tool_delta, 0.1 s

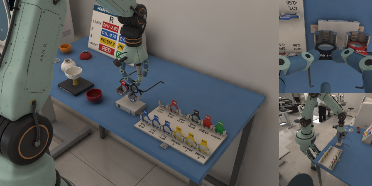R -26 553 886, 1 100 2, -38 -1 93, 44, tips 0 -18 146, 15 9 146, -47 27 147. Base. Camera 688, -1 57 82, 100 2 0

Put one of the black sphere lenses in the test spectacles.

R498502505500500500485t500505498i495494497m500500500 B500500500
